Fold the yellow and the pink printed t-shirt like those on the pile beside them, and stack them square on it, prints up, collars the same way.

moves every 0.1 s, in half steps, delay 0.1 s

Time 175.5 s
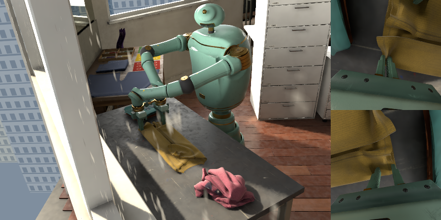C528 R482723618499600500453500588031e465630678 L451721603500600500548500412006e520651589

hold
R502502501500498500511
hold
R499500502
hold
R500492503495500497505
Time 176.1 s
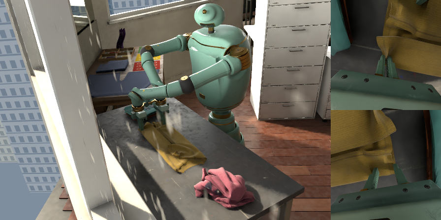C528 R482723618499600500452500588041e465630678 L451721603500600500548500412006e520651589

R498476506489500492500
R493470510487500494500
R492482514
R494504513
R495518507
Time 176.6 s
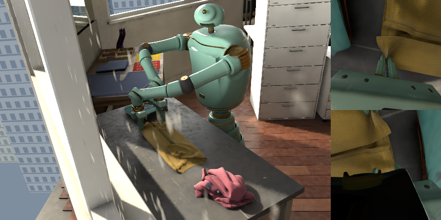C528 R481718620503600493452508587046e462628685 L451721603500600500548500412006e520651589

R499524502
R500522500
R500516500
R500508500
hold
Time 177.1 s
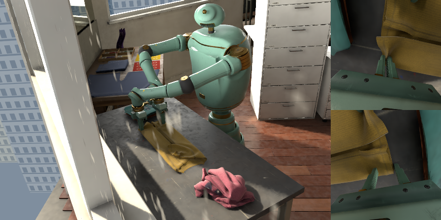C528 R480723621503600493452507587046e462632686 L451721603500600500548500412006e520651589

hold
R500502500
R500504500500500500490
R500504500500500500490
R500504500500502500490
R500504500503502500497
R500504500503500500490
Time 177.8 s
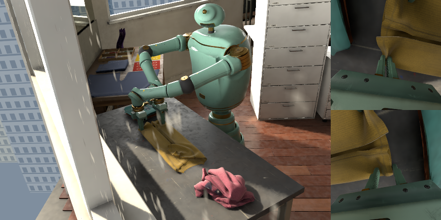C528 R480723621503600493453508588036e462632686 L451721603500600500548500412006e520651589

hold
R499506502502500501495
R499506502503500502500
R500506503503500502493
hold
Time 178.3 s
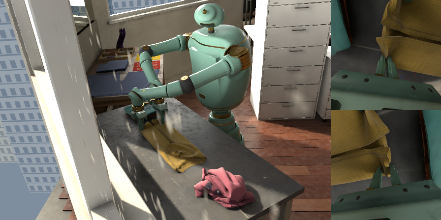C528 R480723620503600494453507588022e462632685 L451721603500600500548500412006e520651589

R500506503503500500494
hold
R499506502503500502495
hold
hold
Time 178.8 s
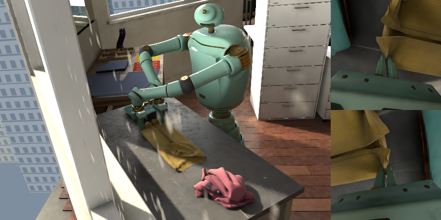C528 R480723621502600495453506588007e463631684 L451721603500600500548500412006e520651589

R502506501503500500500
hold
hold
hold
hold
R504490498506500502500 L505490493
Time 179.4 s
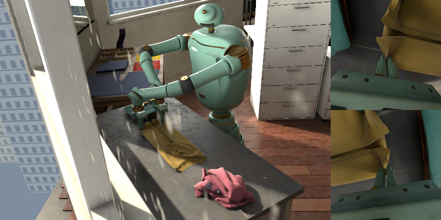C528 R480723621502600496453504588007e463631683 L451721603500600500548500412006e520651589

R506474495509500504500 L508476489e505482469
R508464486 L510468483
R511464481 L512466479
R511468481 L512466479
R512470479 L513468478
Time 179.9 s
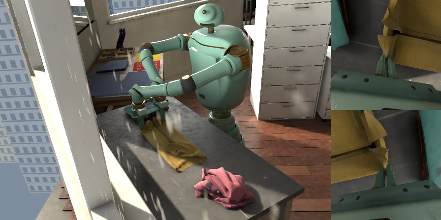C528 R482716617500600500453500588007e465627680 L453715599500600500548500412006e521647582

R515470479 L512470479
R513468478 L513468478500500500490
R517466473 L517466473
R519466467 L520466468
R521466463 L521466463
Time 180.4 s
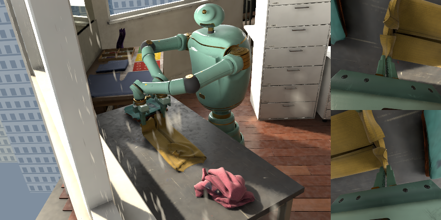C528 R486707611500600500453500588007e468622675 L456706593500600500548500412004e525643572

R521466463 L521466463
R523466465500498500500 L520464465
R522466466 L519466467
R512478479 L512480479
L506494492
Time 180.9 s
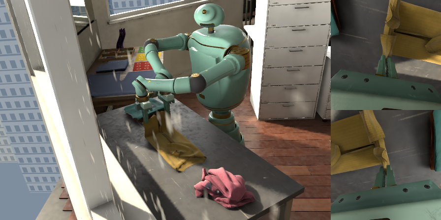C528 R491698601500600500452500588007e473618667 L461697583499600500548500412004e531638562

R502500501
hold
hold
hold
hold
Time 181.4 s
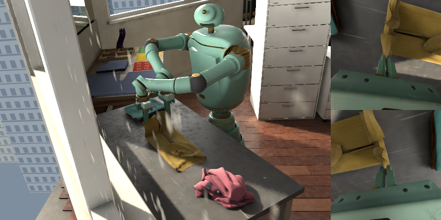C528 R491698601500600500452500588007e474618667 L462697583500600500548500412004e531638561

B500502500
B500508500
B500517500
R502500497 B500527500
B500536500
B500543500
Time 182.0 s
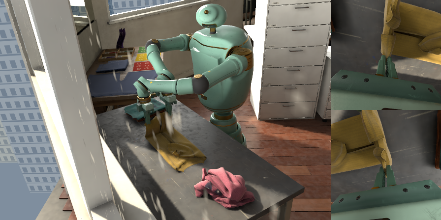C528 R494698595500600500452500588007e477618661 L465697577500600500548500412004e534638555

B500549500
B500554500
B500557500
B500558500
B500558500
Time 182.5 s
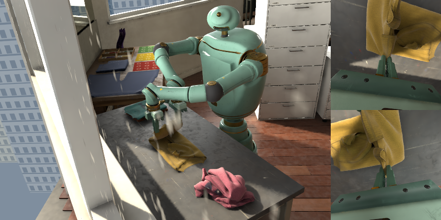C528 R507698571500600500452500588007e490618637 L478697553500600500548500412004e547638532

B500556500
B500553500
B500547500
B500541500
B500533500
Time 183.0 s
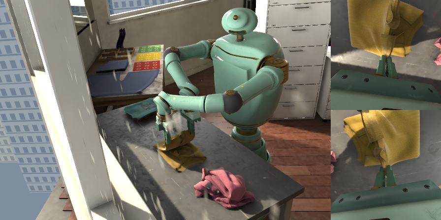C528 R521698545500600500452500588007e504618612 L492697527500600500548500412004e561638506

B500525500
B500515500
hold
hold
hold
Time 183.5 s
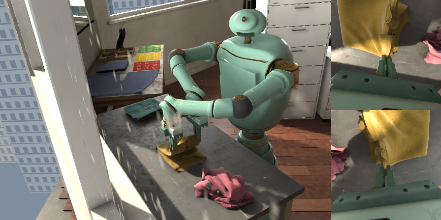C528 R527698535500600500452500588007e509618602 L497697517500600500548500412004e567638496

hold
hold
hold
hold
hold
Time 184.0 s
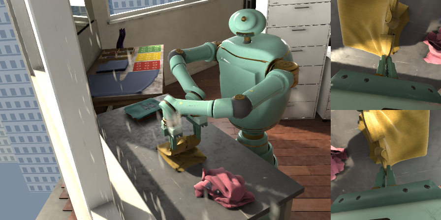C528 R527698536500600500452500588007e509618602 L497697517500600500548500412004e567638496

hold
hold
hold
hold
hold
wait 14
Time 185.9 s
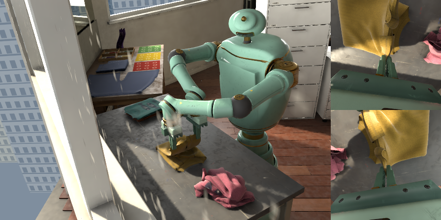C528 R527698536500600500452500588007e509618602 L497697518500600500548500412004e566638496

hold
hold
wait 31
R505518493507500505500 L502518497507500505500
R509538484514500508500 L506538492514500508500
R511546478517500510500 L506546487517500510500
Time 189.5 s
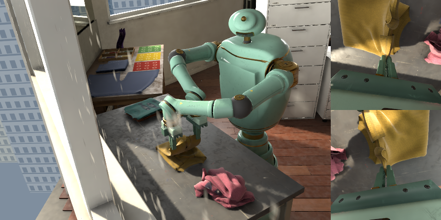C528 R527700535499600502452498588007e511619600 L497698517499600502548502412004e567639496

R508544481517500510500e549546449 L505544489517500510500
R506542492516500509500e538552468 L502542497516500509500
R502540497511500508500e529554476 L502542501514500508500
R500540500511500508500e527554482 L499540504513500506500
R502538501510500507507e526550484 L499538502510500507510
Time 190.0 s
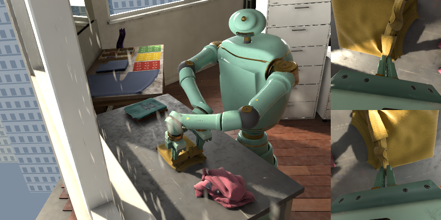C528 R528712532491598517453481586006e522632589 L498711515491598517547519414004e574649492

R503522495e519530491 L502522497
R505506489497500500519 L507504490498500499516
R508498489494500498500 L508496489494500498500
R508496489492500497513 L508496489492500497513
R506496487492500497500 L508496489493500495500
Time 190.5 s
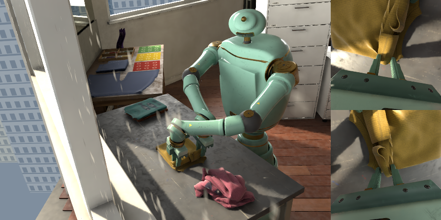C528 R530717530490598519454478586028e526639587 L499716514490598519546522414028e576652491

R506496487495500497514 L506496487495500497514
R508496489495500497500 L506498487494500498500
R508494489492500497500 L508494489492500497500
R506480492491500496500 L507478490491500496500
R505464493489500495500 L505462493489500495500
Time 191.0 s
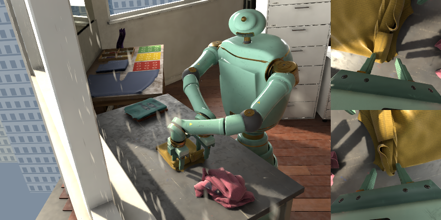C528 R531716526492599514453484587055e525638587 L501715510492599513547515413055e576651490

R503454495489500495500 L505456493490500493500
R505454496487500494500 L503454495489500492500
R502456497489500492500 L505456493487500494500
R502458497490500493500 L503458495489500495500
R504474498493500495500 L502474497493500495500
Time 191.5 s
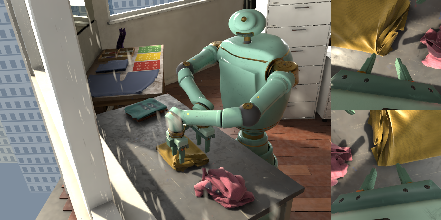C528 R532705525498600503452497588055e518632592 L502704508498600503548504412055e573643490

L503490500
R500500500
hold
hold
hold
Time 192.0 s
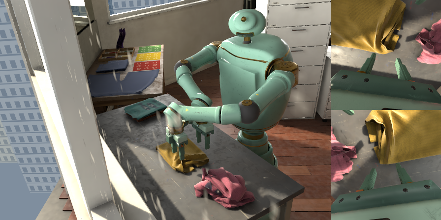C528 R532702524500600500452500588055e517630593 L502701508500600500548500412055e572641490

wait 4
B500493500
B500480500
L497498505 B500467500
B500456499
B500448499
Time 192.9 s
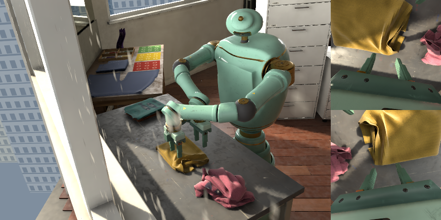C528 R529702531500600500452500588055e513630600 L498701514500600501548501412055e569641497

B500443500
B500441500
B500444500
B500451500
B500460500
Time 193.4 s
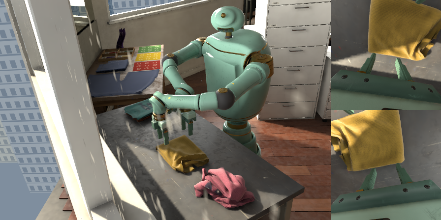C528 R514702558500600500453500588055e499630626 L484701541500600500547500412055e554641523

B500473500
B500487500
hold
hold
hold
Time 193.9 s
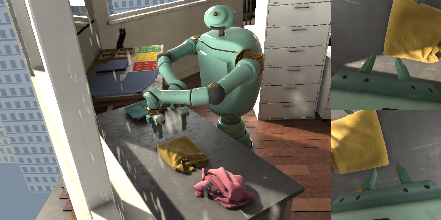C528 R508702568500600500453500588055e493630637 L478701552500600500547500412055e548641534

hold
hold
hold
hold
hold
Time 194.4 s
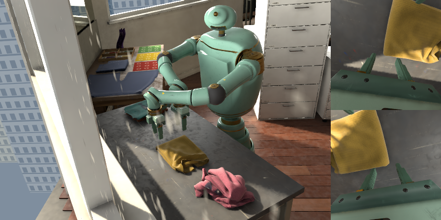C528 R509702568500600500453500588055e493630637 L478701552500600500547500412055e548641534

R499518502500500500496 L502518504500500500496
R497538500500500500491 L502538504500500500491
R496546502 L501546506
R496544502 L501542506
R499542502 L501540506
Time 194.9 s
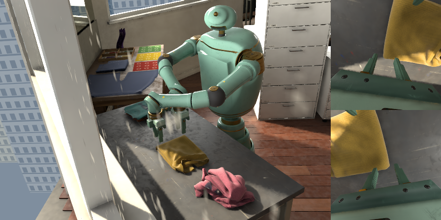C528 R508709568500600500452500588046e493634637 L478707552500600500547500412046e548645535

R502540501 L502540501
R502538501 L502538501
R500534500 L502534501
R500520500 L500520500
R502508501
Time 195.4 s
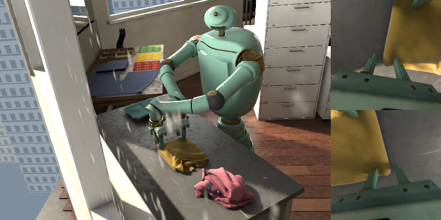C528 R508720568500600500452500588046e495642636 L478718553500600500547500412046e548651538

hold
hold
hold
R500500500500500500494 L502500501500500500494
hold
hold
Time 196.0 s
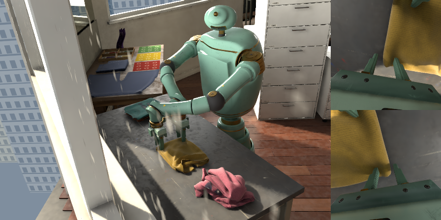C528 R508721568500600500452500588040e496642636 L478719553500600500547500412040e548651538

hold
R499498502500500500493 L500498500500500500493
hold
hold
R502500501500500500493 L500500503500500500493
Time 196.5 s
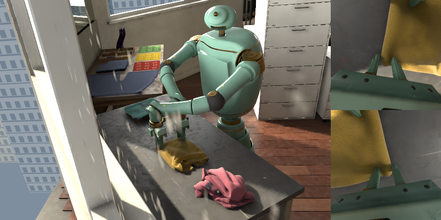C528 R508721568500600500452500588033e495642636 L478719553500600500547500412033e548651538

hold
hold
hold
R500500500500500500490 L500500500499500502490
R500500500500500500490 L500500500499500502490
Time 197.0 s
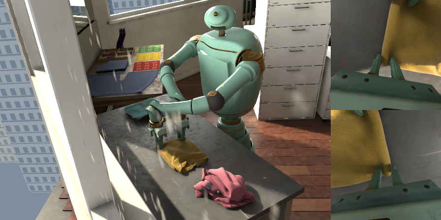C528 R508721568500600500452500588017e495642636 L478719553500600500547500412017e548651538

R502500501500500500503 L500500500500500500503
hold
R500498500500500500490 L502500501500500500490
R500498500500500500490 L502498501500500500490
R502500501499500502493
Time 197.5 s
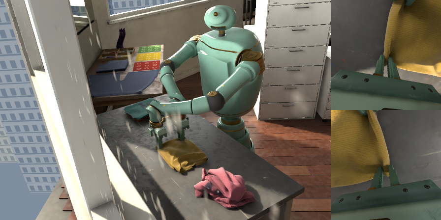C528 R508720568500600500452500588010e495642636 L478719553500600500547500412010e548651538

R502500501500500500503 L500500500
hold
hold
L500500500500500500503
R500500500500500500494 L500500500500500500497
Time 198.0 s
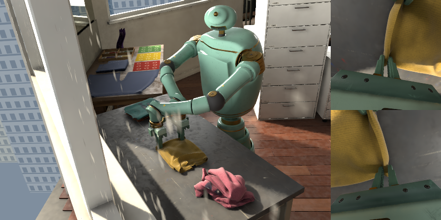C528 R508720568500600500452500588013e495642636 L478719553500600500547500412014e548651538

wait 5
R502500501500500500490
hold
hold
hold
hold
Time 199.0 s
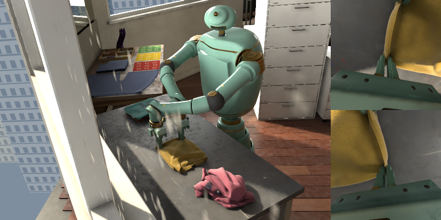C528 R508720568500600500452500588006e495642636 L478719553500600500547500412008e548651538

hold
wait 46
R500486500 L502486501
R501472498 L501472498
R503466500 L502466497
R503464500 L502464497
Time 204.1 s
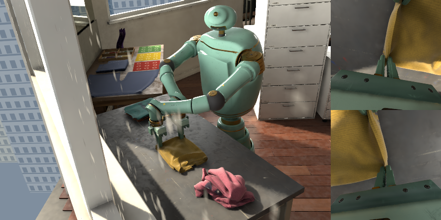C528 R508718568500600500453500588005e495641636 L478716552500600500547500412008e548650537

R502454497 L502454497
R503446495 L503446495
R506442495 L505442493
R507442493 L505442493
R505442493 L505440493
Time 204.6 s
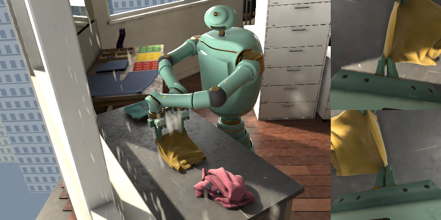C528 R508705567500600500453500588005e494633636 L479704551500600500547500412007e550643534

R505442493 L505440493e503460490
R506442495 L505442493
R505440496 L503442495
R500438503502496501500 L500438500500496500500
R496436509502494501500 L498434503500494500500
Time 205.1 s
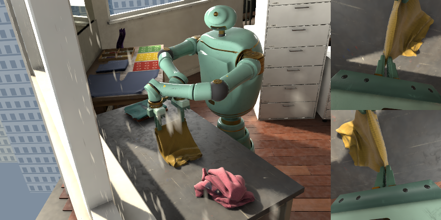C528 R510689565500600500453500588005e494624636 L480688549500600500547500412007e551634531

R492434514500494500500 L497434508500494500500
R494432515500494500500 L497434508500494500500
R494432515500492500500 L497432508500494500500
R495434514500492500500 L497432508500494500500
R495434514500494500500 L497434508500492500500
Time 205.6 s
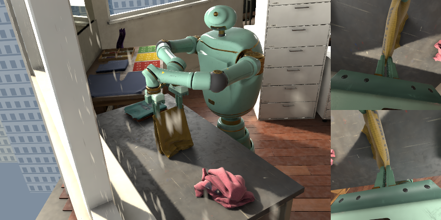C528 R508672568500600500447500585005e493613639 L480670551500600500552500415007e549623532

R491436516501492498500 L497436508500492500500
R486452520501484498500 L497452505500486500500
R479470522500478500500 L497470505498478499500
R477478523500474500500 L498478503498474499500
R475480524500474500500 L498478503500472500500
